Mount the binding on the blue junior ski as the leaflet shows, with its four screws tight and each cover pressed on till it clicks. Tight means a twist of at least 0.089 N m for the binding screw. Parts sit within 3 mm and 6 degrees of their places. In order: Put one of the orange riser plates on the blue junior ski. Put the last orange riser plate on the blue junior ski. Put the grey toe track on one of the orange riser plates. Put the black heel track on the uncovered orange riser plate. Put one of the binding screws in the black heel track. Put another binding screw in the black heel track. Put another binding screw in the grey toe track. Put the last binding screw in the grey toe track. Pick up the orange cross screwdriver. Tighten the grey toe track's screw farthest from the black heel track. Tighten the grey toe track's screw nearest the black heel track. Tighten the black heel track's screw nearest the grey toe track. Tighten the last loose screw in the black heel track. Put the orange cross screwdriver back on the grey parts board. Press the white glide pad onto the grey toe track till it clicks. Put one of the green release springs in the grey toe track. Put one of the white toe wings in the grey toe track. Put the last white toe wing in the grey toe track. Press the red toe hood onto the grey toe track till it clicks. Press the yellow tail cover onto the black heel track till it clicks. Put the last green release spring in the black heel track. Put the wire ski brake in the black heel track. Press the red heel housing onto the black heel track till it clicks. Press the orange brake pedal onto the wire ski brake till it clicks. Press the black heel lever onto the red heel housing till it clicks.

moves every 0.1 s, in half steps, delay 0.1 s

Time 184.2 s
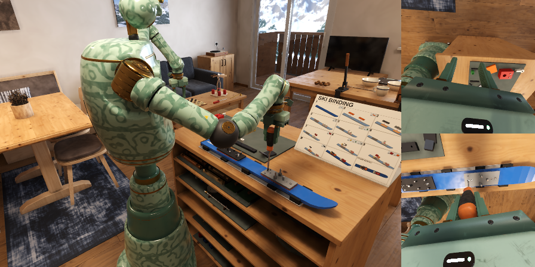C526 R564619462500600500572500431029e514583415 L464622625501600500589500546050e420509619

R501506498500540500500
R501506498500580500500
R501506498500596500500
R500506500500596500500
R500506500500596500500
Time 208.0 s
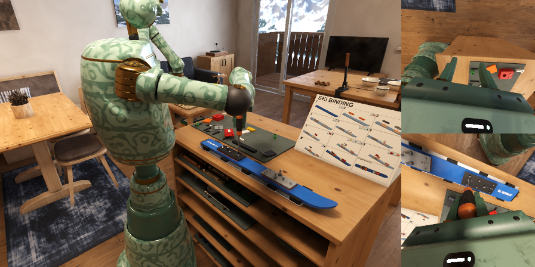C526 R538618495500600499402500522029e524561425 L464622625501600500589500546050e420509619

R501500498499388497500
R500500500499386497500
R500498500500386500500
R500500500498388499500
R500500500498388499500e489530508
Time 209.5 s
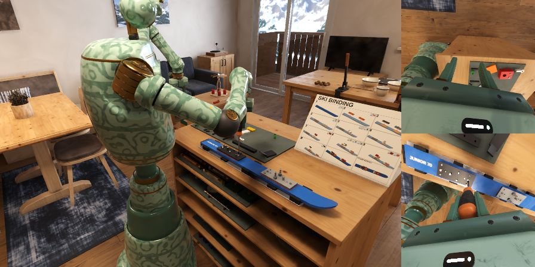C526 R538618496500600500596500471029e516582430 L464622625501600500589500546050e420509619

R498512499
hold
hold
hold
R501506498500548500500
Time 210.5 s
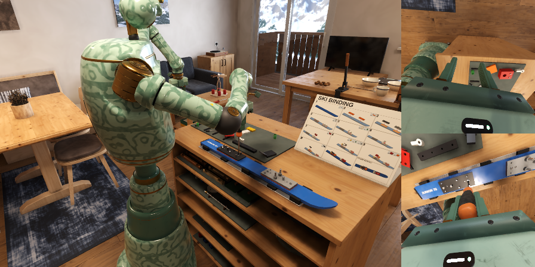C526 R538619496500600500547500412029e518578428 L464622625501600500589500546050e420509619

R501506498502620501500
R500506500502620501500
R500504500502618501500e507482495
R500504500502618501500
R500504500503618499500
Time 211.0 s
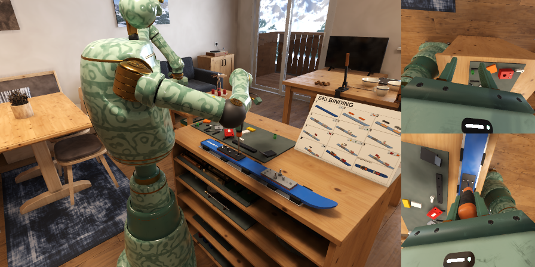C526 R538619495500600500443500418029e521572426 L464622625501600500589500546050e420509619

R498504499503618499500
R500504500503618499500e506482496
R499504502502618501500
R499504502502620501500
R499504502503620499500
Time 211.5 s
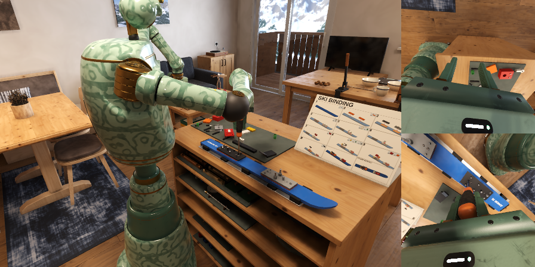C526 R538619495500600499401500514029e523565425 L464622625501600500589500546050e420509619

R500504500503618499500e504482497
R500504500503618499500
R500504500503618499500
R499504502503618499500
R499504502503618499500
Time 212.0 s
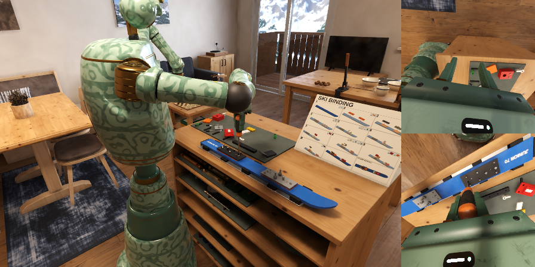C526 R538619495500600499468501595029e525558425 L464622625501600500589500546050e420509619

R501502503503608499500
R502496501503554499500
R500490500503492499500e499504493
R500488500503438499500e498518495
R499494497500404500500e497524496
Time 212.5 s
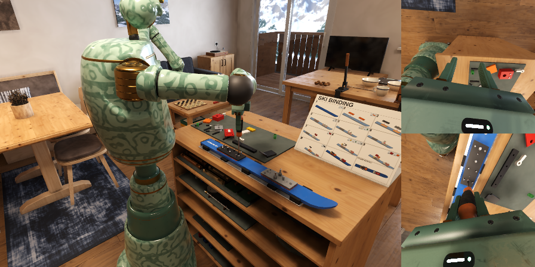C526 R538618495500600500529500596029e525553425 L464622625500600500589500546050e420509619

R499500497498390499500
R501500498498388499500
R500500500498388499500
R500500500498388499500
R501498498498386499500e493530501
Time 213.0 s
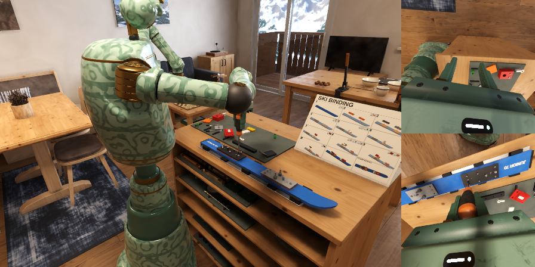C526 R538618495500600500435500576029e524560424 L464622625501600500589500546050e420509619

R501498498498386499500
R500500500498388499500
R500500500498388499500
R500500500498386499500
R500500500500386500500e491530504
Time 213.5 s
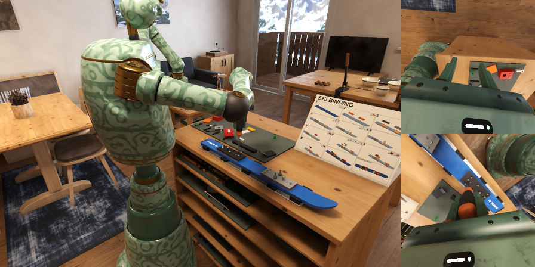C526 R538618495500600500402500480029e523567425 L464622625501600500589500546050e420509619

R500500500500388500500
R500500500499388497500
R500500500499388497500e489528508
R497498501500388500500
R498500499500386500500
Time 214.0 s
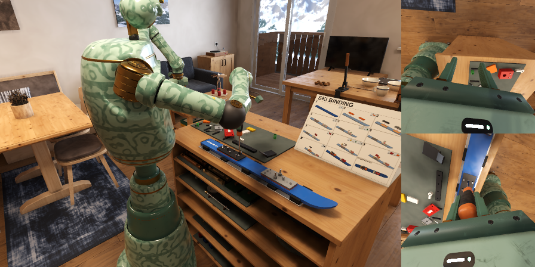C526 R539618495501600500471500404029e520574427 L464622625501600500589500546050e420509619

R498500499498386499500e488528510
R499500502498388499500
R499500502498388499500
R498498499498386499500
R498498499500394500500e494510504
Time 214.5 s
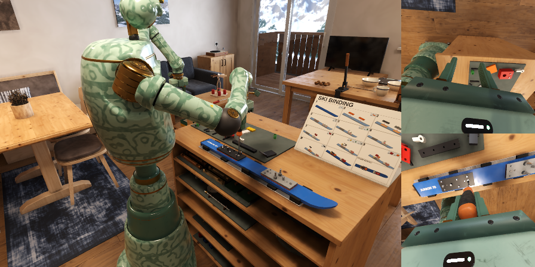C526 R538618496500600499570499429029e517581429 L464622625500600500589500546050e420509619

R498500499500436500500
R500502500500478500500
R500508500
R498512499
hold
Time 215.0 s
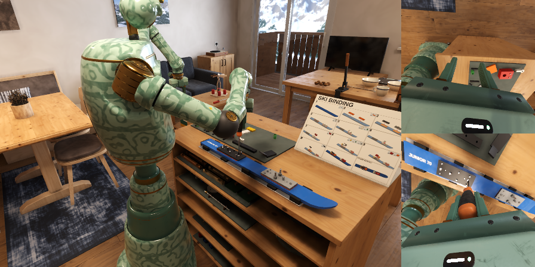C526 R538619496500600500596500472029e516583430 L464622625501600500589500546050e420509619

R501506498
hold
hold
R501506498501548498500
R501506498501598498500
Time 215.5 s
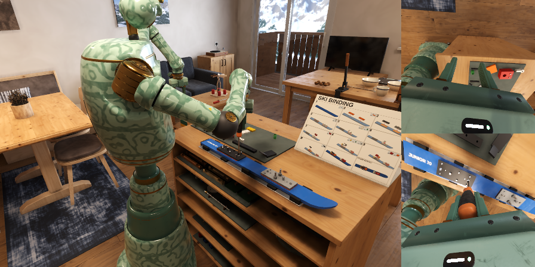C526 R538619496500600500596500472029e516583430 L464622625501600500589500546050e420509619

R501504498500616500500e510480489
R501504498500616500500
R501504498500616500500
R501504498502616501500
R500504500502616501500e508482493
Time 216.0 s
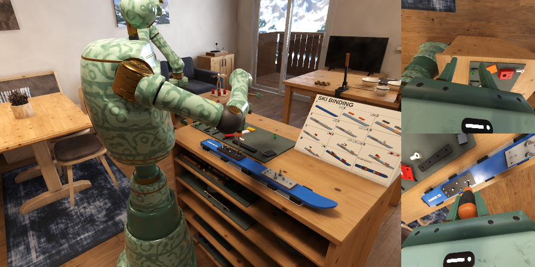C526 R538619495500600500528500404029e519577427 L464622625501600500589500546050e420509619

R500504500500614500500
R500504500500594500500
R500504500502572501500
R500504500503562499500
R500504500503560499500
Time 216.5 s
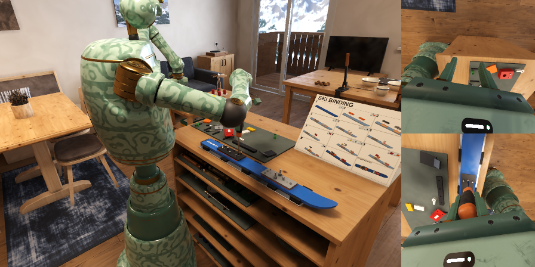C526 R538619495500600499441499419029e521571426 L464622625501600500589500546050e420509619

R500504500503560499500e500498496
R500504500503560499500
R500504500503560499500
R500504500503560499500
R500504500502560501500
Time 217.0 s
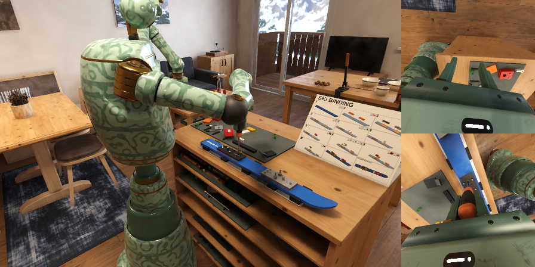C526 R538619495500600499407500462029e522568425 L464622625501600500589500546050e420509619

R501504503502560501500
R499504502501562498500
R500504500501560498500
R500504500503560499500
R500504500503558499500e500498496
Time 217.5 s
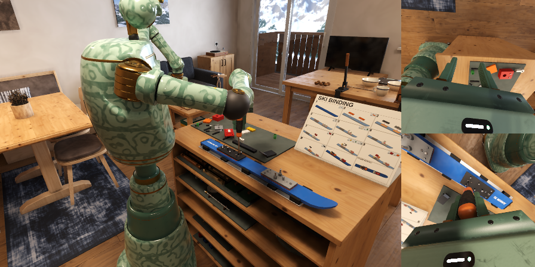C526 R538619495500600499401500517029e523564425 L464622625501600500589500546050e420509619

R500504500503544499500
R500500500500480500500
hold
hold
hold
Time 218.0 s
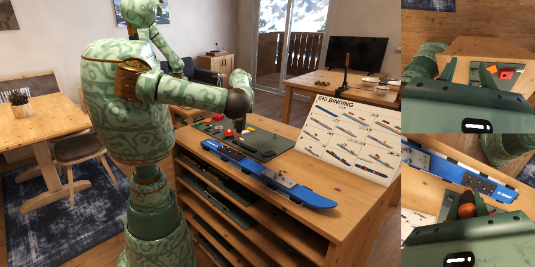C526 R538619495500600499404500528029e523564425 L464622625501600500589500546050e420509619

hold
R500500500500504500500
R500500500500508500500
R500498500
hold
R501494498
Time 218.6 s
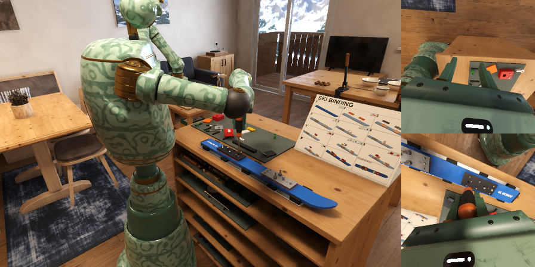C526 R538619495500600499405500532029e523563425 L464622625501600500589500546050e420509619

R500490500
R500492500
R498496499
hold
hold
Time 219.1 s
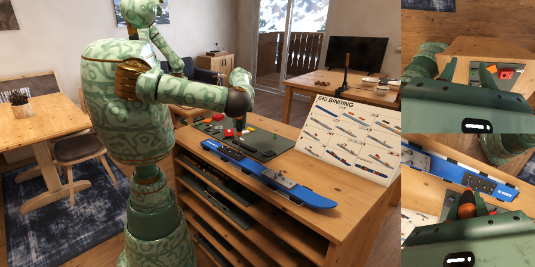C526 R538618495500600499405500532029e524562425 L464622625501600500589500546050e420509619

R500492500
R500486500500492500500
R498482499500452500500
R499482497502410501500
R501484498502390501500
R499484502500386500500
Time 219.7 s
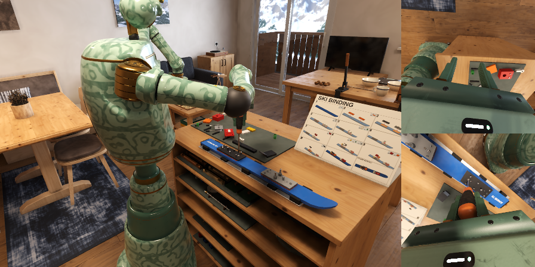C526 R538615495500600500400500497029e524562424 L464622625501600500589500546050e420509619

R491486513498386499500
R482492522499386497500e494528526
R477492529501386498500e492532530
R477494529500386500500e492528534
R475496532500386500500e491526536
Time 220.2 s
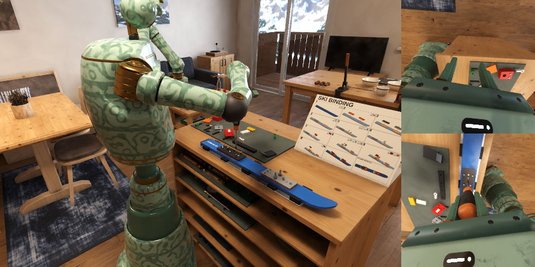C526 R535612499500600500456500410029e522568429 L464622625500600500589500546050e420509619

R471498535501386498500e487528538
R470500537501386498500e486530542
R470498537501386498500e486524542
R472500533500388500500e489514535
R474500530500388500500e495502529
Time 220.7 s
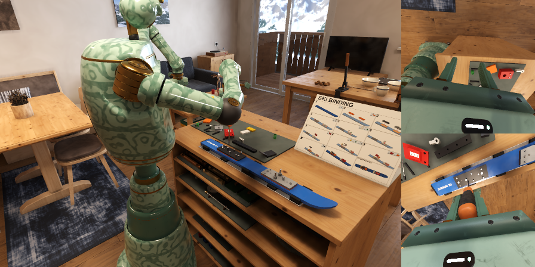C526 R528611509500600500559500419029e519575440 L464622625500600500589500546050e420509619

R475500528501386498500e496500527
R477500529501386498500e494502526
R484504519500386500500e495504520
R491510509500394500500e490516511
R494512504500434500500
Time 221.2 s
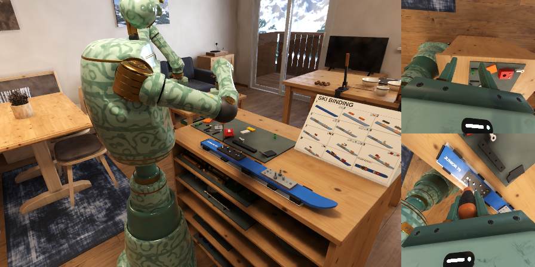C526 R522612516500600500599500513029e517576447 L464622625501600500589500546050e420509619

R494510504
R496506503500496500500
hold
hold
hold
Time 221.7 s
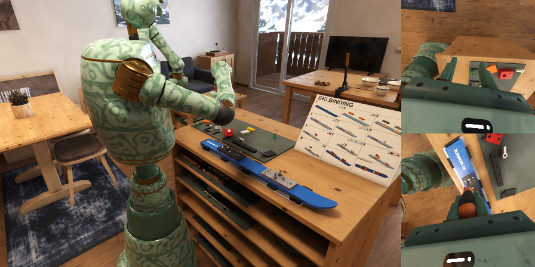C526 R521614517499600500591501542029e515579448 L464622625501600500589500546050e420509619

hold
R501504498
R504510497501500498500
R504512497
R501510498
R498512499
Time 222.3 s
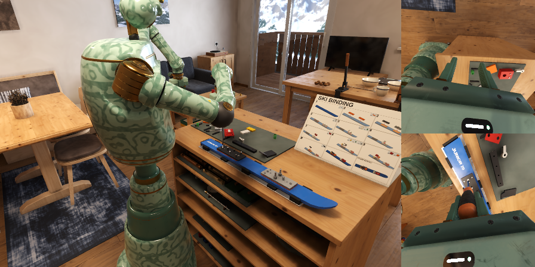C526 R521616517500600500591500542029e515581448 L464622625501600500589500546050e420509619

R500512500
hold
hold
hold
R500506500500546500500
R500506500500592500500
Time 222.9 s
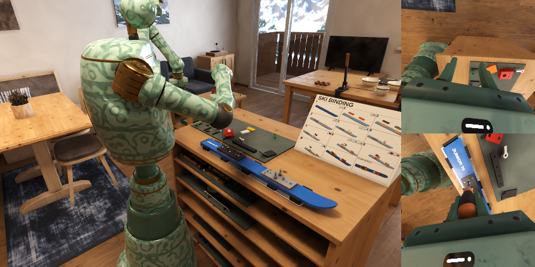C526 R521617517500600501591500542029e514583448 L464622625501600500589500546050e420509619

R502506501500608500500e512480495
R502506501500610500500
R502506501500610500500
R501506498500610500500e510480494
R501506498502612501500
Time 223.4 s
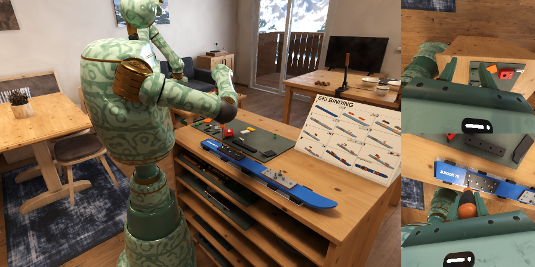C526 R522618517500600500587500451029e518575446 L464622625501600500589500546050e420509619

R501506498502612501500
R501504498500610500500
R500504500500610500500e510478498
R500504500500610500500
R500504500502610501500
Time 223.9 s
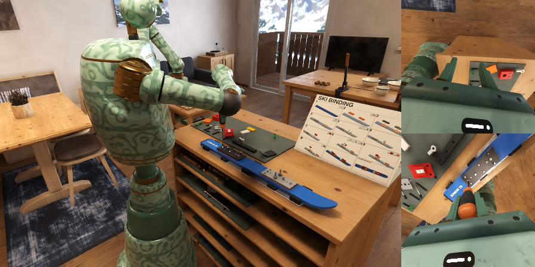C526 R522618517500600500502500400029e521569445 L464622625501600500589500546050e420509619

R500504500502610501500
R500504500502610501500e505480498
R500504500502610501500
R498502499502610501500
R497502501502610501500
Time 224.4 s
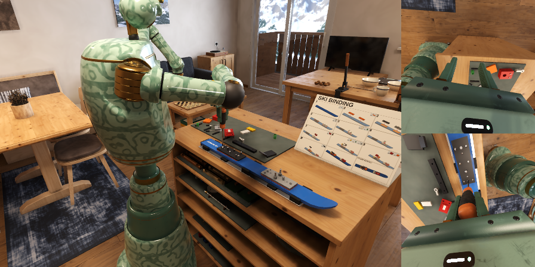C526 R522618517500600500415500447029e523562445 L464622625501600500589500546050e420509619

R499502502502610501500
R499502502502610501500e503480504
R497502501502610501500
R497502501502608501500
R499502502502608501500
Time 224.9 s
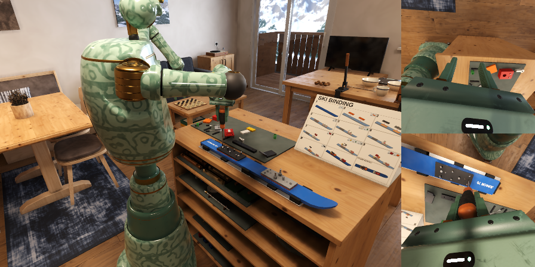C526 R521618517500600500411500546029e524554445 L464622625501600500589500546050e420509619

R499502502502608501500
R499502502502608501500
R499502502502610501500e500478504
R499502502503600499500
R497494501503548499500
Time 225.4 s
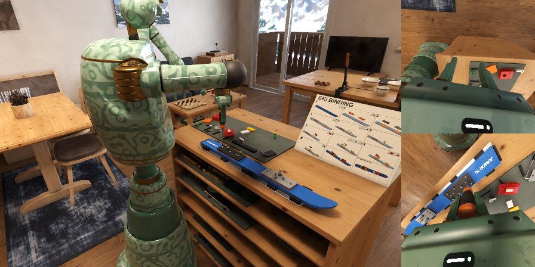C526 R521618517500600499494501600029e524546447 L464622625501600500589500546050e420509619

R499488502502486501500
R500488500500434500500
R501496498500404500500
R501498498500390500500
R501498498499388497500
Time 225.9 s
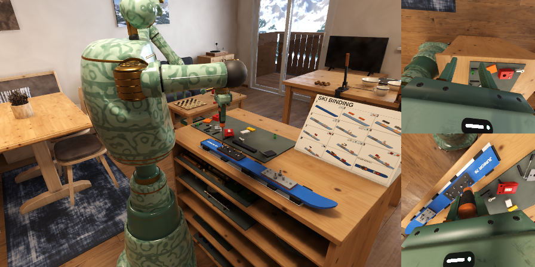C526 R521617517500600500473500596029e524547446 L464622625501600500589500546050e420509619

R501500498499388497500
R500500500498386499500
R500500500498386499500e496538500
R501500498498388499500
R501500498500388500500
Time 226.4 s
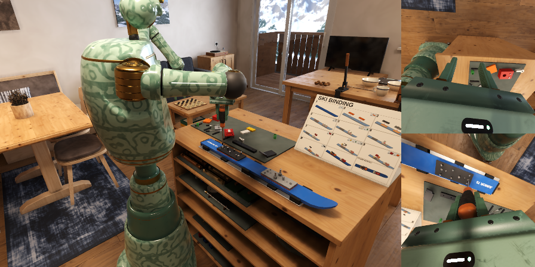C526 R522617517500600500402500522029e524555445 L464622625501600500589500546050e420509619

R500500500501388498500
R500500500499388497500
R500498500499388497500
R500498500500386500500e490534502
R498500499498386499500
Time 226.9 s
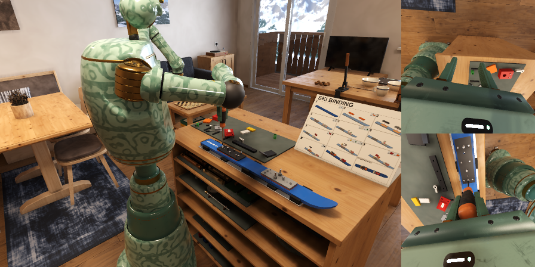C526 R522617517500600500433500426029e522563445 L464622625501600500589500546050e420509619

R498500499499388497500
R500500500501388498500
R500500500500386500500e488532505
R500500500498386499500
R497500501499388497500
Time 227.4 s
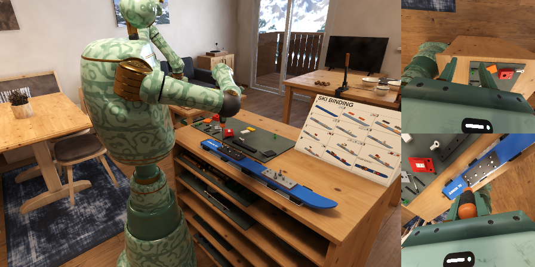C526 R522617517500600500534500406029e520572445 L464622625501600500589500546050e420509619

R497498501501388498500e485532508
R498500499500388500500
R498500499498396499500
R498500499498434499500
R500502500
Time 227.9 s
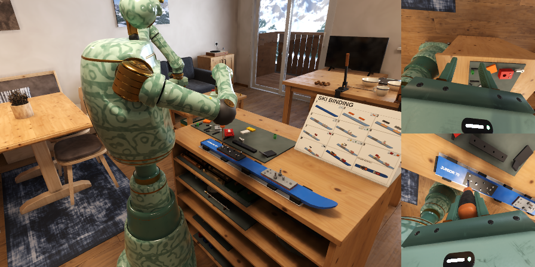C526 R522617517500600500598500482029e516579447 L464622625501600500589500546050e420509619

R501508498
R499512497
R498508499
hold
R501504498500500500500
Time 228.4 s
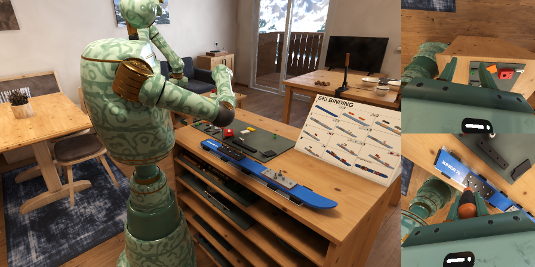C526 R521618517500600500600500492029e515581447 L464622625501600500589500546050e420509619

R501504498
hold
R500504500500508500500
R500504500500548500500e503496499
R500504500500592500500
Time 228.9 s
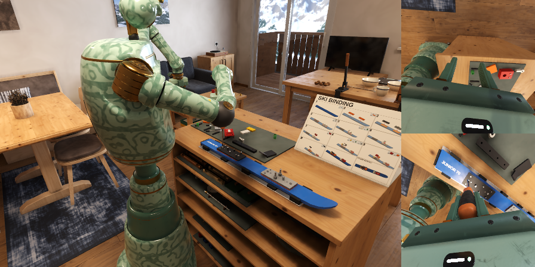C526 R521618517500600500599500490029e515580447 L464622625501600500589500546050e420509619

R500504500500614500500
R500504500500618500500e512478495
R500504500500618500500
R501504498500618500500
R501504498502620501500e511478492
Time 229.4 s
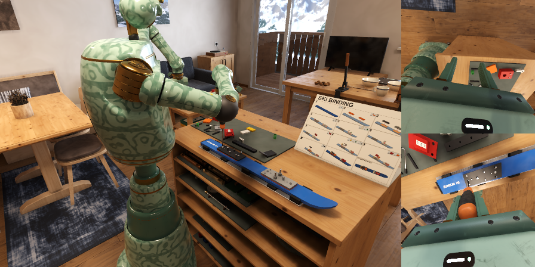C526 R522618517500600500546500411029e518574446 L464622625501600500589500546050e420509619

R501504498502620501500
R500504500500618500500
R500504500500618500500
R498504499500618500500e506478496
R498504499502618501500
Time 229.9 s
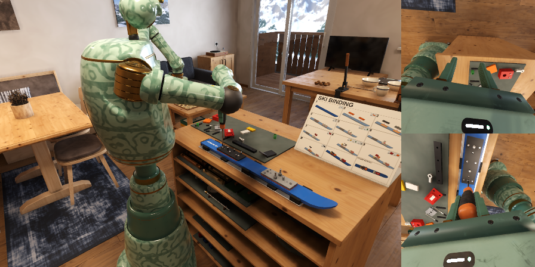C526 R522618517500600500442500419029e522566445 L464622625501600500589500546050e420509619

R498504499502618501500
R498504499502618501500
R499504502502618501500
R499504502502620501500e504478502
R499504502502620501500
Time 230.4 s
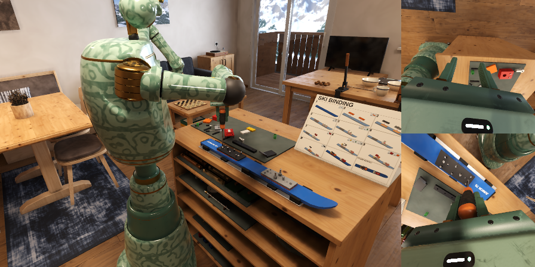C526 R522618517500600500401500515029e523558445 L464622625501600500589500546050e420509619

R497504501502618501500
R497504501502618501500
R497504501502618501500
R499504502502618501500
R499502502502608501500e501480503
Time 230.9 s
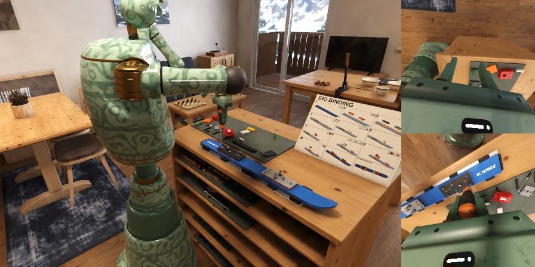C526 R521619517501600499469501595029e524550446 L464622625501600500589500546050e421509619

R497496501502554501500
R498488499502492501500
R500488500502438501500
R498496499500404500500
R499500497498390499500
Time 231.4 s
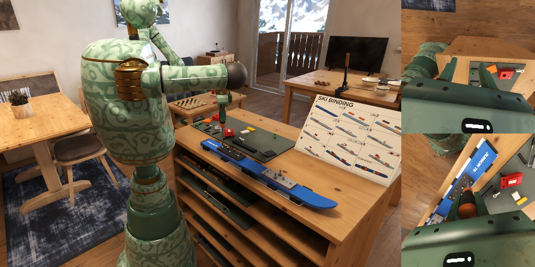C526 R521617517500600500493500600029e524548446 L464622625501600500589500546050e420509619

R501500498498386499500
R501498498500386500500
R501498498501388498500
R501500498499388497500e495536497
R500500500499388497500
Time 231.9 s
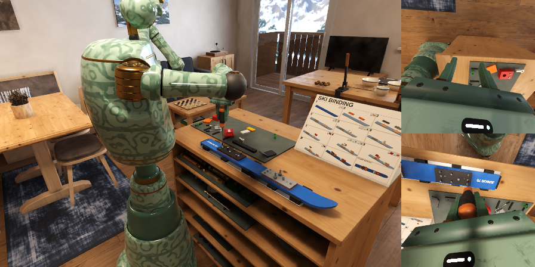C526 R521617517500600501410500543029e524556444 L464622625501600500589500546050e420509619

R500500500498388499500
R500500500498386499500
R500500500498386499500
R500498500501388498500e490534502
R500498500501388498500
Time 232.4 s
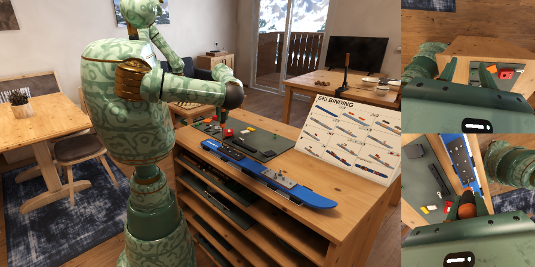C526 R522617517500600500419500441029e522564445 L464622625501600500589500546050e420509619

R501500498499388497500
R500500500498388499500
R499500502500386500500e487532507
R499500502500386500500
R498500499499388497500
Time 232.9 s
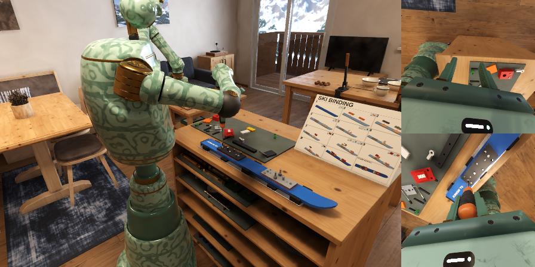C526 R522617517500600500513500401029e519572446 L464622625501600500589500546050e420509619

R498500499501388498500e486530506
R498500499500388500500
R498500499498388499500
R498498499499394497500
R498500499500434500500
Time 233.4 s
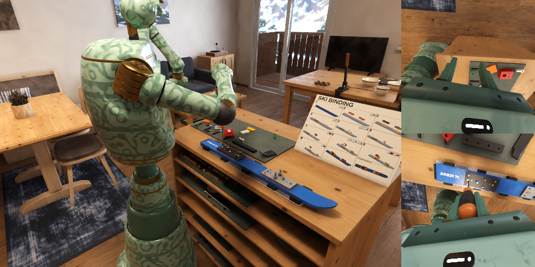C526 R522617517500600500593500463029e516579447 L464622625501600500589500546050e420509619

R500502500500478500500e501498498
R500508500
R501512498500500500500
hold
hold
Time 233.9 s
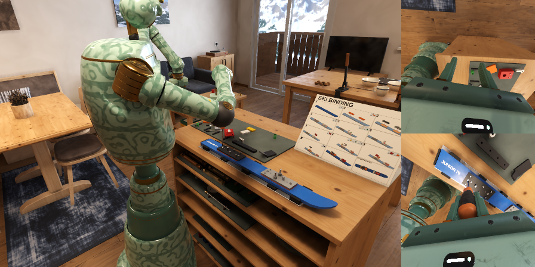C526 R521618517500600500600500492029e515581448 L464622625501600500589500546050e420509619

hold
R500504500500550500500
R500506500500598500500
R501506498502616501500
R501504498502618501500e511480492
